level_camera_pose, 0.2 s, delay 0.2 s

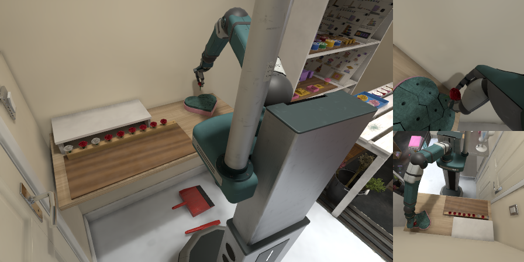R 58 582 1230, 14 99 5, -41 1 91, 17, tips 15 24 124, 15 69 125, 7 44 69. Base. Camera 734, 3 61 79, 100 -6 0
R515645557514599505459501591017t500500500i500500500m500500500 B500500500

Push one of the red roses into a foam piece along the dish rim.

R520654568514599506463500593002t500503499i500497500m500500501
